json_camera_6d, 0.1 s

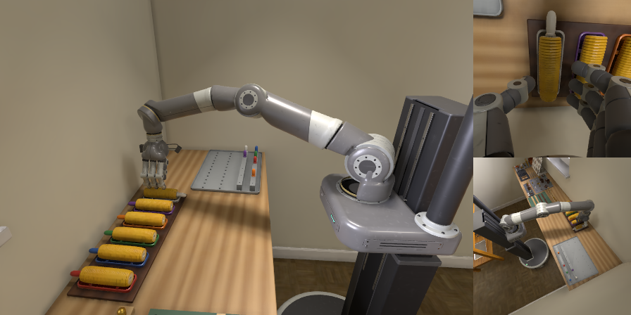R -320 92 1090, -1 93 38, -11 38 -92, 54, tips 0 -40 176, 30 38 179, 0 38 178, -30 38 178. Base. Camera 660, 1 -90 -43
{"arm": {"position": [-0.320, 0.092, 1.090], "rotation": [0.993, 0.048, -0.104, -0.114, 0.375, -0.920], "gripper": 0.054, "thumb": [0.000, -0.040, 0.176], "index": [0.030, 0.038, 0.179], "middle": [0.000, 0.038, 0.178], "ring": [-0.030, 0.038, 0.178]}, "base": [0.000, 0.000, 0.000]}

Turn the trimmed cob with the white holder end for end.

{"arm": {"position": [-0.322, 0.100, 1.096], "rotation": [0.993, 0.053, -0.102, -0.114, 0.380, -0.918], "gripper": 0.055, "thumb": [0.000, -0.040, 0.176], "index": [0.030, 0.038, 0.178], "middle": [0.000, 0.038, 0.178], "ring": [-0.030, 0.038, 0.178]}, "base": [0.000, 0.000, 0.000]}
